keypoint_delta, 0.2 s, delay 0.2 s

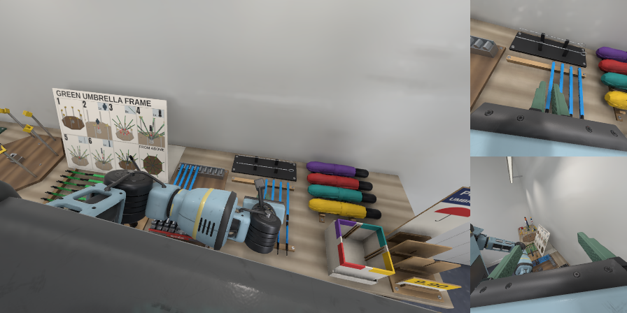R 326 99 246, -84 7 54, 54 -4 84, 110. L 90 578 323, 14 64 76, 98 0 -18, 13. Base. Head 14 49. Camera 639, 0 76 65, 100 0 0

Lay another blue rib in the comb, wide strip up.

R500500500 L506513499504500499495500500 E500499
